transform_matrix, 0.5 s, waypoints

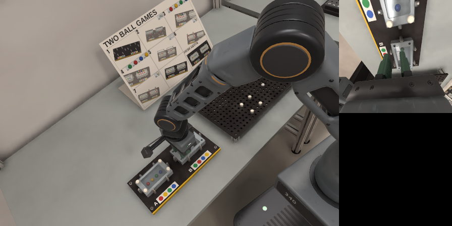R 330 -337 48, 0 -1 -100, 17 -98 1, 22. Base. Camera 459 50 751, -19 -59 -78, -83 52 -19
matrix: 0.985 0.175 -0.002 0.330 0.174 -0.985 -0.007 -0.337 -0.004 0.006 -1.000 0.048; gripper: 0.022
base: 0.000 0.000 0.000

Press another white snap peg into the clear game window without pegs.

matrix: 0.986 0.166 -0.008 0.137 0.166 -0.986 -0.001 -0.364 -0.008 0.000 -1.000 0.049
base: 0.000 0.000 0.001
